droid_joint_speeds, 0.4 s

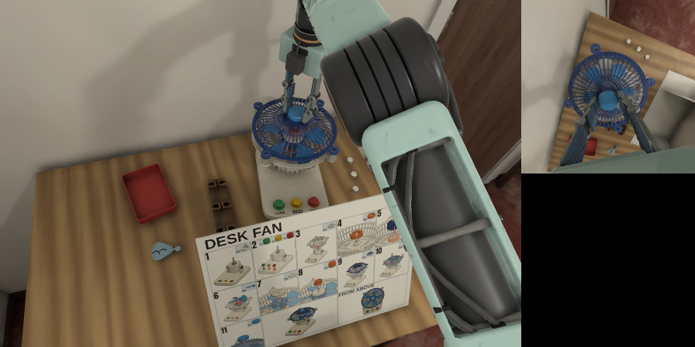R joints -16 60 -35 55 31 73 37, 684 6 233, -1 0 -100, -77 -63 1, 41. Torso joints 442. Base. Camera 124 242 807, 56 -16 -81, -21 -98 4

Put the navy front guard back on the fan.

[0.00, 0.02, 0.01, 0.01, 0.00, -0.03, 0.00, 0.78, 0.000, 0.000, 0.000, 0.000]
